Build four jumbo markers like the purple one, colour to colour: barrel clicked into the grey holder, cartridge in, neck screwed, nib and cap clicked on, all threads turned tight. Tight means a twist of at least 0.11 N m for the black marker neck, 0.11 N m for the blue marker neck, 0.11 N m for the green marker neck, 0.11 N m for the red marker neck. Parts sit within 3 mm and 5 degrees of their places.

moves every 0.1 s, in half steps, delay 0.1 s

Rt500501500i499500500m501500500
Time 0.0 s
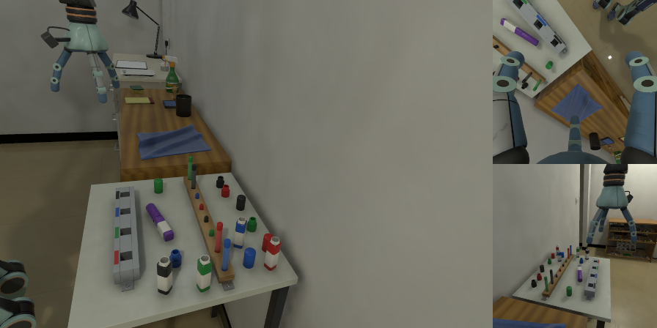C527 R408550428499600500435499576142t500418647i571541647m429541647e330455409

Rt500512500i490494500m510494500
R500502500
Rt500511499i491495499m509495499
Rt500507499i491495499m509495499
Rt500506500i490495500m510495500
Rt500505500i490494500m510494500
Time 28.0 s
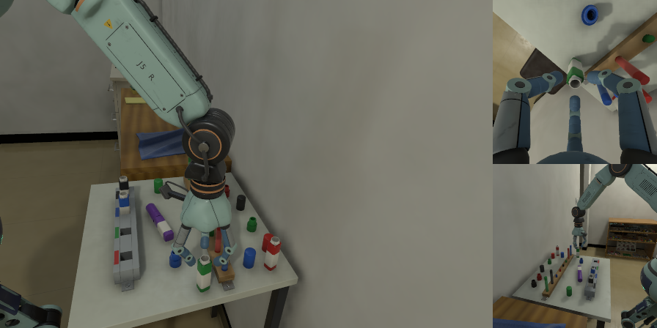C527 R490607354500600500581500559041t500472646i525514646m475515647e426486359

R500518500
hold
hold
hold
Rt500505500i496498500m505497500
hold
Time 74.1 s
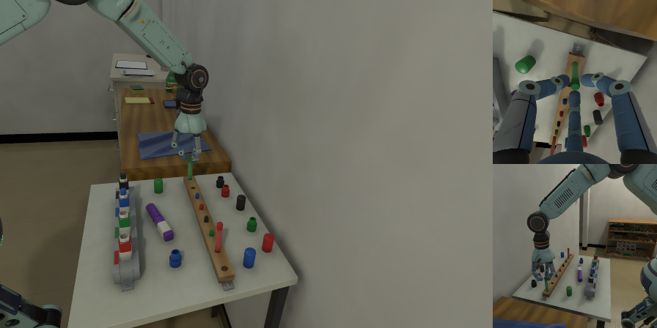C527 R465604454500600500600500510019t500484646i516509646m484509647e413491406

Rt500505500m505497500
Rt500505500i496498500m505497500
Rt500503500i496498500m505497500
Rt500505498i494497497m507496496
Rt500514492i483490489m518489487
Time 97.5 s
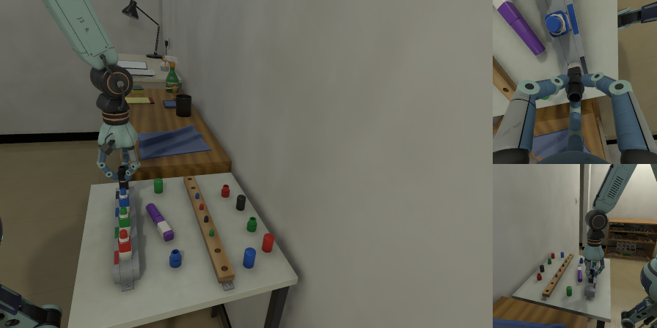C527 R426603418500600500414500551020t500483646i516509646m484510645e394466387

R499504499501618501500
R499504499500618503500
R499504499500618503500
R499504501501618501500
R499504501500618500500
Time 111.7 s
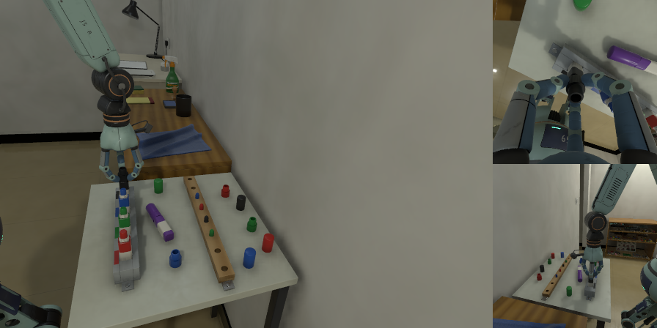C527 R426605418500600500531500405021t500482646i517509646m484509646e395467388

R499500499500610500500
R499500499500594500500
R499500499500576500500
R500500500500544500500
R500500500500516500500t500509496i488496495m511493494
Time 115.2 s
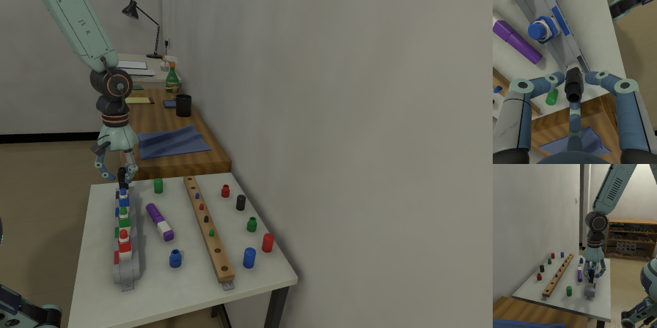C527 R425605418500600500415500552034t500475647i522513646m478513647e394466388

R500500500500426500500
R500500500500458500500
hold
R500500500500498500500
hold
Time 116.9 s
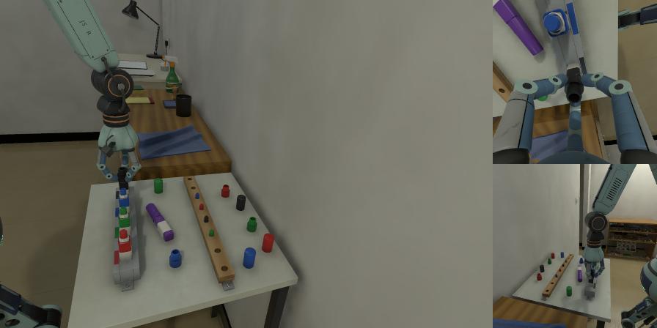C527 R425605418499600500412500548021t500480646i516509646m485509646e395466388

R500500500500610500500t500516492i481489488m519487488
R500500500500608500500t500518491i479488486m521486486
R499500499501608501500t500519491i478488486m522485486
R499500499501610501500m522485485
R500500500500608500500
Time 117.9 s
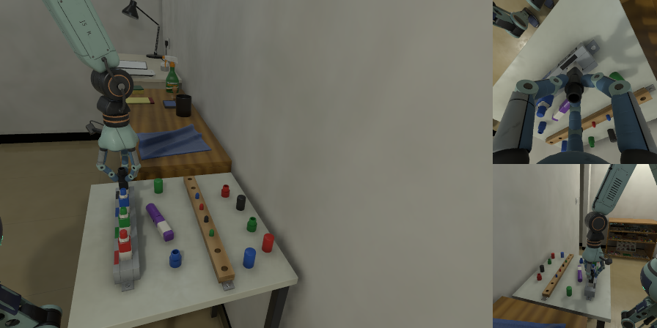C527 R426605418500600500584500555020t500481646i516509646m485509646e395467388

R500500500500610500500
R500500500500608500500
R500500500501602499500
R500500500501570499500
R499500501501538501500
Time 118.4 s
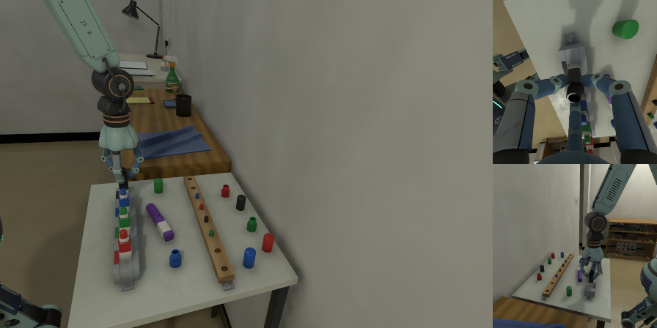C527 R426605418500600499591500458020t500481646i516509646m485509646e395467388

R500500500501538501500t500516493i481489489m519487488
R500500500500550500500t500512494i484491491m516489491
R500500500500558500500
R500502500500558500500t500513494
R500502500500558500500m516488491
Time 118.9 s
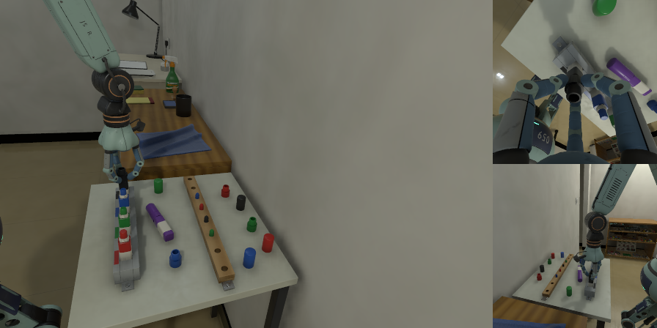C527 R426605418499600500562501422020t500481646i516509646m485509646e395467388

R500500500501560499500t500514494i483491491m517488490
R500500500501560499500t500516493i481490489m519486488
R500502500500560500500t500514494i482491490m517487490
R500502500499560501500m515487490
R500502500500558500500t500516492i479491488m516484488
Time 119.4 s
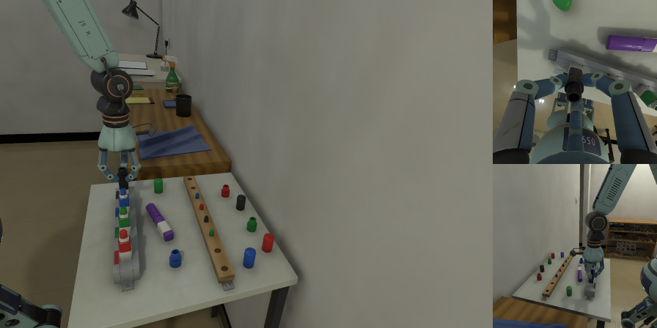C527 R425605418500600501510501401020t500481646i517508646m487510646e395467388

R501502501499558499500t500518491i476491486m517482487
R500502500499556499500t500519490i475491485m517481486
R500502500500544500500
R501502499500528500500i474492485m515480487
R501502499500522500500
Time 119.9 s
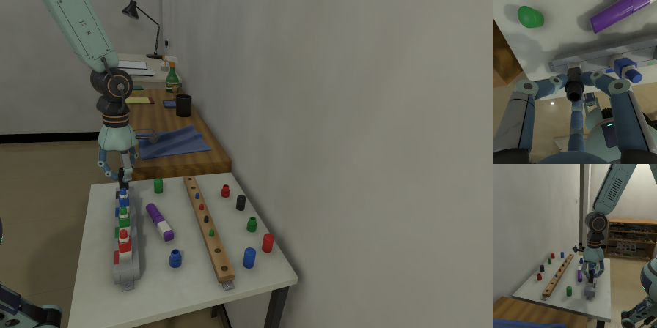C527 R425605418500600500461500408019t500481646i518506646m489511645e395467388

R500500500500492500500t500518491i473494485m514479487
hold
Ri472494484m513478487
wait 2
Rt500509496i486496494m509490495
R500502500500500500500t500501500i500500501m501500500
R500498500t500498500i502501500m498501500
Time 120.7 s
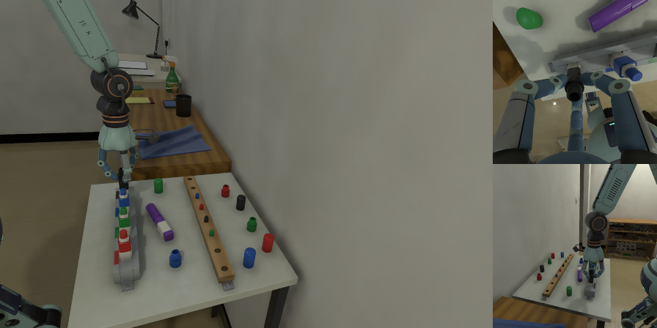C527 R425605418500600500461500408020t500481646i518507646m489511646e395467388

R500494500500502500500t500496500i503502500m496501500
R500486500t500493500i505505499m491503500
R501470499500496500500t500493500i505506500m489502500
R506448494500472500500t500496500i503504500m492501500
R512430487500446500500t500499500i501502500
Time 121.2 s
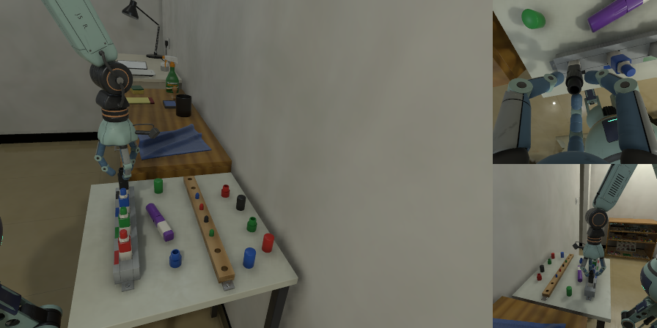C527 R426600417500600500465500406036t500473646i524512646m479514646e392465386

R535432464499428499500i500501500m498499501
R558448439499416499500
R571484426499414501500
R576514421497412500500
R576536421499410499500
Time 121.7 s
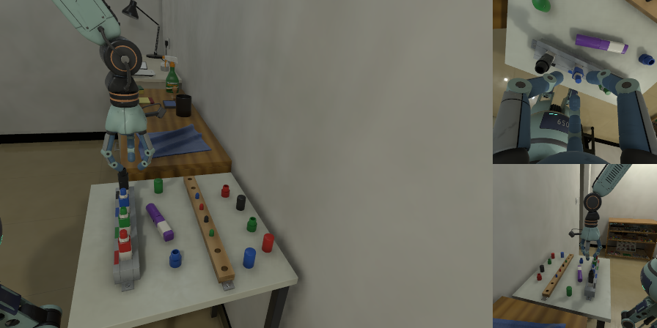C527 R439588404499600501535501407039t500473646i524513646m476514647e388460376

R575546422499408499500
R573552423499410499500
R571554426499412499500
R569556428497410497500
R568558429497412497500
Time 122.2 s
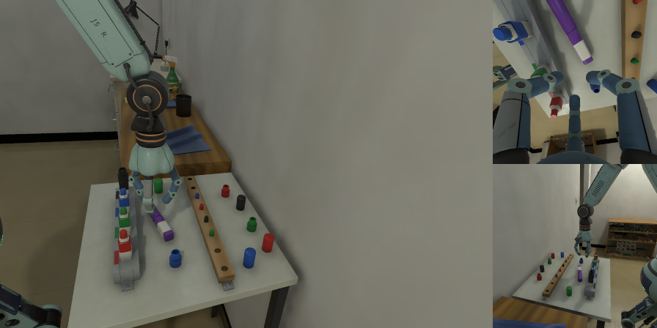C527 R459601383499600501594501465039t500473646i524513646m476513647e405468372

R561554436499422499500
R550546448499434499500
R533536465499450499500
R518526481499468499500
R508514491499484499500
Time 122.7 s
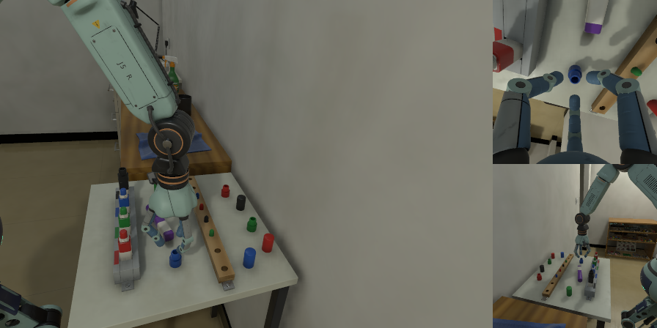C527 R472613369499600500597500525039t500473646i524513646m476513647e420480367

hold
hold
hold
R499526501
R499550501
R500552500
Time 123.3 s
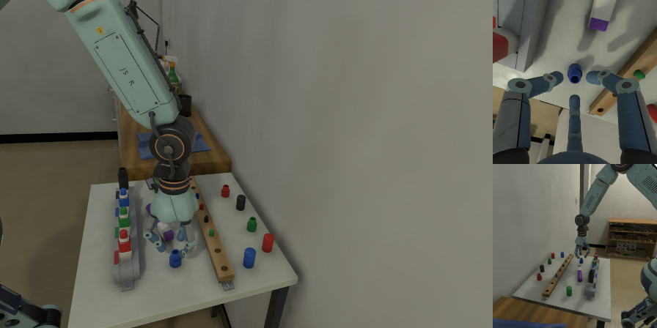C527 R472616368500600500596500529039t500473646i524513646m476513647e423483366

R500538500
R499520499
hold
R500500500
hold
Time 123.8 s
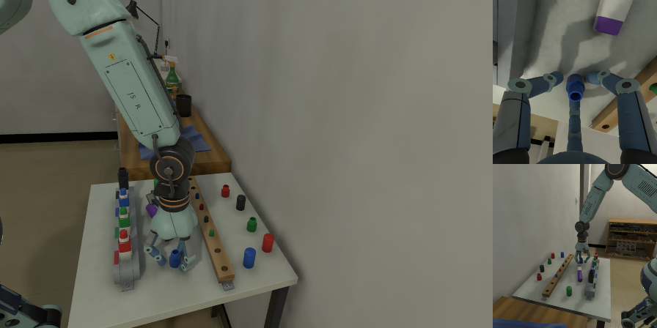C527 R472625368500600500596500529039t500473646i524513646m476513647e427488367

Rt500505500i496498500m505497500
hold
Rt500505500i496498500m505497500
Rt500505500i496498500m505497500
Rt500505500i496498500m505497500
Rt500505500i496498500m505497499
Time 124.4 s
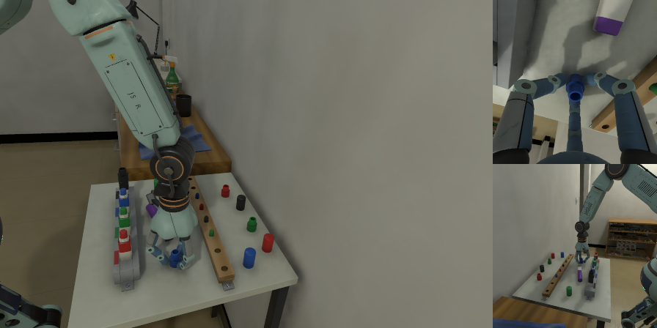C527 R472625368500600500596500529026t500480646i519511646m482510647e427488367

Rt500501500i499500500m502499499
Rt500504498i494497497m506497497
Rt500508496i489494494m512493494
Rt500511495i486492493m515492492
hold
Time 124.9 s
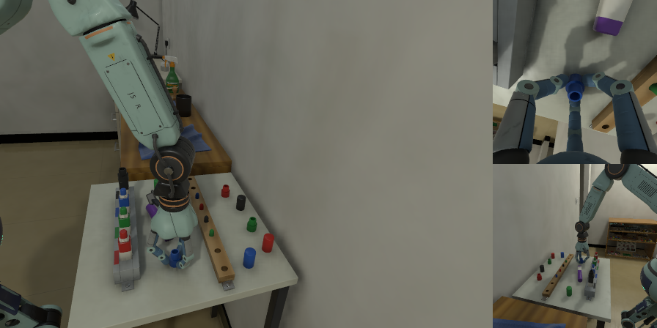C527 R472625368500600500596500529021t500482646i517510646m485509647e427488367

R500498500m513492493
R500494500500498500500i488493494
R500486500500490500500
R499474501500478500500
R499456501500456500500
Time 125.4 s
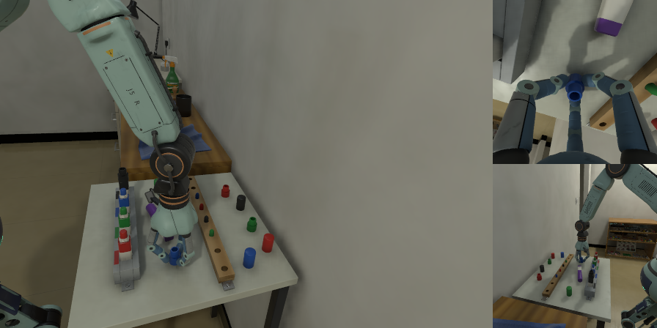C527 R472623368500600500594500534021t500482646i517510646m485509646e427487367

R497440503500434500500
R492428506500416500500
R487418510499402501500
R479418516499400501500
R471422522499400501500
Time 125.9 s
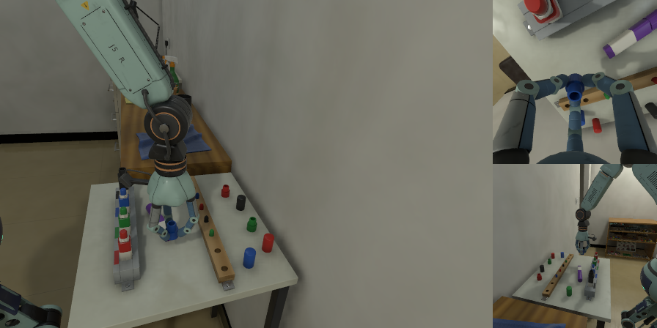C527 R470604370500600500546500589021t500482646i517510646m485509646e416476366

R460430531499396501500
R451444539499396501500
R440462548500396500500
R435482551500400500500i488492494m512491493
R435496554499400501500
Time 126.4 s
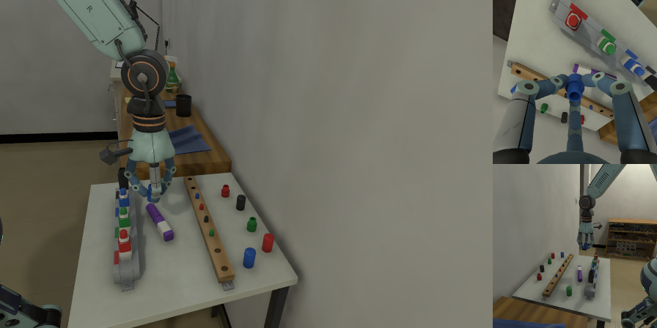C527 R457589381501600500452500588021t500482646i517510646m485509646e399464369

R433506555499400501500
R430512555499398501500
R433518552501398501500
R442522547501408501500
R453526538500424500500
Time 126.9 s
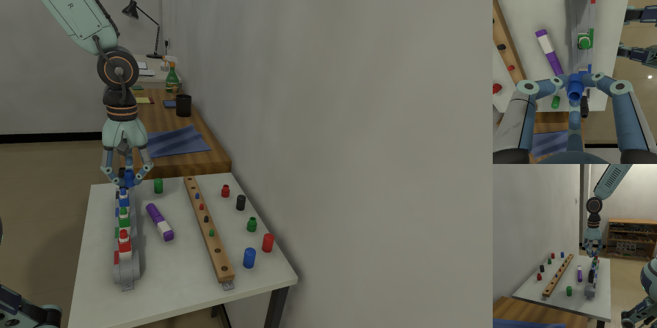C527 R438592395500600500401500511021t500482646i517509646m485508646e390460373

R471526525500444500500
R487522510501466501500
R496512504501484501500
R499504501
R500500500500500500500
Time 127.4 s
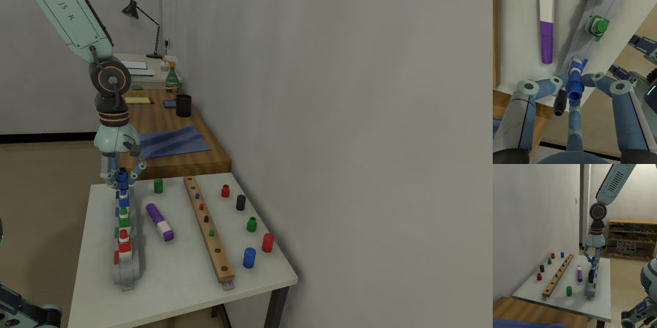C527 R433597400500600500404500473021t500482646i517509646m485508646e391461377

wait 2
R500506500
R497512500i489492494m511491493
R499522501
R500528500
R500524500
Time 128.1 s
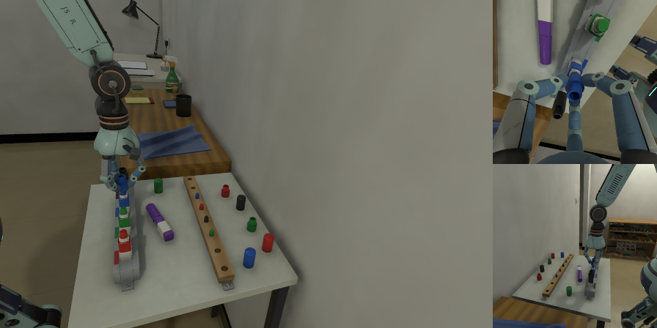C527 R433600400500600500404500474021t500482646i517509646m485508646e393463378

R500516500500504500500
R500508500500530500500
R500502500500562500500
R500502500500590500500
R501502499501610501500
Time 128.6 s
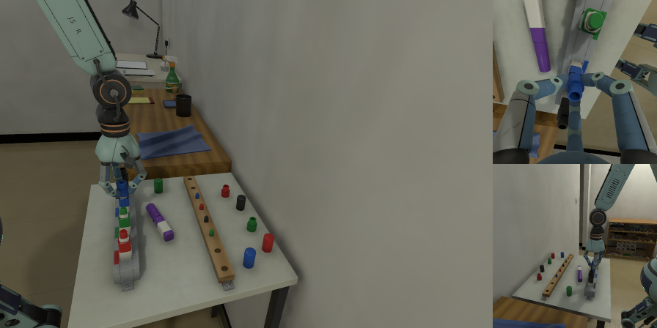C527 R433603400500600500400500496020t500481646i517509646m485508646e396464379

R501502499501614501500
R501502499500616500500
R500504500500616500500
R500502500501616501500
R500502500501618501500t500511495i489493495m510491495
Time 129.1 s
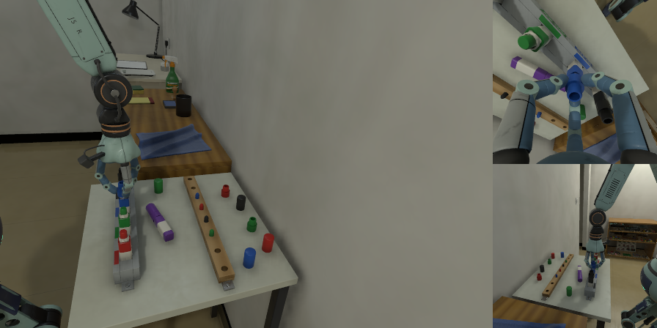C527 R433603400500600500448500585020t500482646i517509646m485508646e396464379

R500502497500618500500
R499502499501618499500
R499504499503616500500
R499502499501618501500
R500502500501616501500
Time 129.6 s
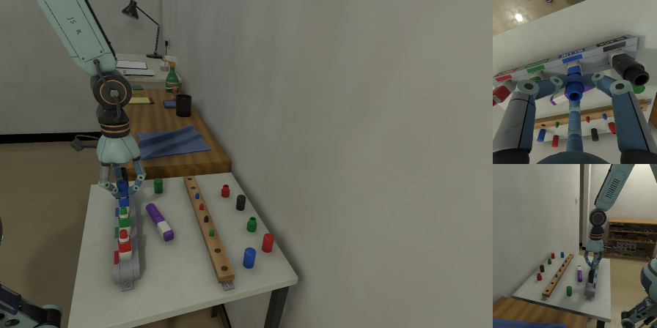C527 R433603399500600500552500585021t500482646i517509646m485508646e396464379

R500504500501616501500
R499504499500616500500
R499502499500618500500
R499502499501616499500
R499504499503618500500
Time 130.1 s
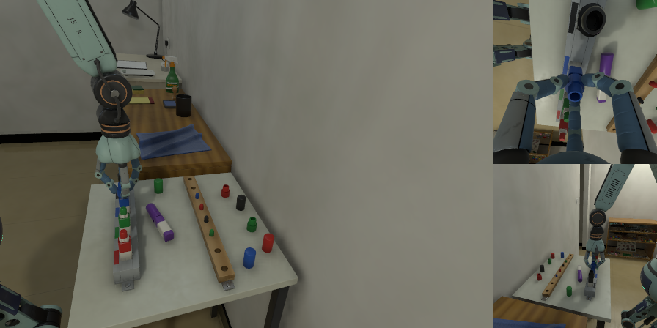C527 R433603399500600500600500493020t500482646i517509646m485508646e396464379

R499502501501618501500
R499502501500618500500
R499504501500618500500
R499502501501616499500
R500502500501614499500
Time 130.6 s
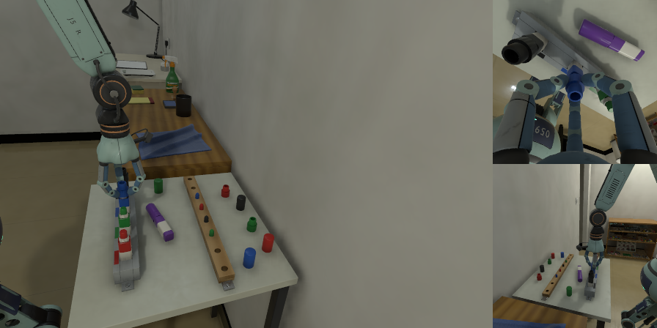C527 R433604399500600500538500408020t500482646i517509646m485509646e396464379

R500504500501616501500
R500502500501614501500
R500502500500600500500
R500502503500578500500
R500502500500546500500
